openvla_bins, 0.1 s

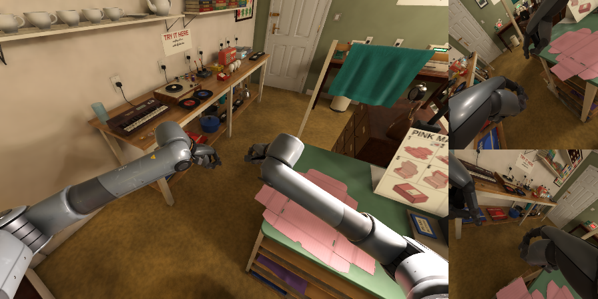R 117 62 630, -9 70 71, -2 -71 70, 0, tips 35 77 95, 30 110 121, 6 40 65, -13 38 60. L -62 77 620, 3 80 60, -59 50 -64, 0, tips 35 -77 94, 29 -107 123, 6 -40 65, -13 -38 60. Base. Head -6 43. Camera 1454, 0 -73 -68

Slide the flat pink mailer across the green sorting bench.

128 128 128 128 128 128 0 128 128 128 128 128 128 128 128 128 128 128 128 128 128 128 128 128 128 0 128 128 128 128 128 128 128 128 128 128 128 128 128 128 115 128 128
